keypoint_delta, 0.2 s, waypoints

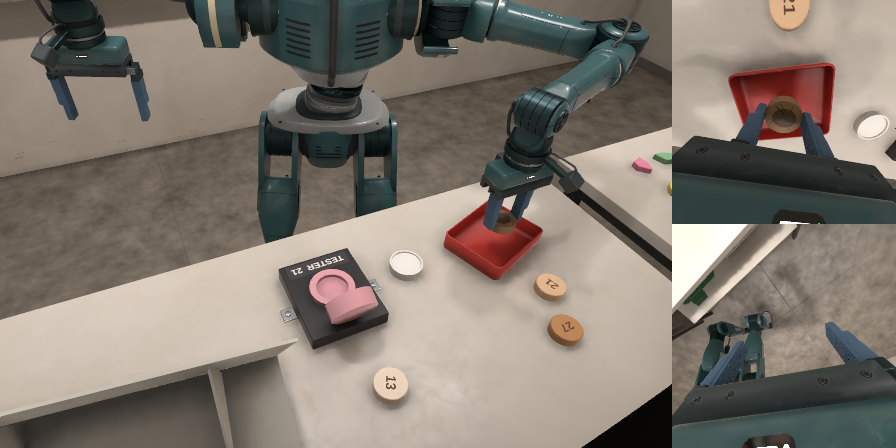R -369 420 710, 0 100 0, -100 0 -2, 110. L 316 560 624, 1 100 -1, -91 0 -41, 48. Base. Camera 633, 2 68 73, 100 -3 0

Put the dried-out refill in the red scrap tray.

R500500500 L499527501510501504490501495 B501500500
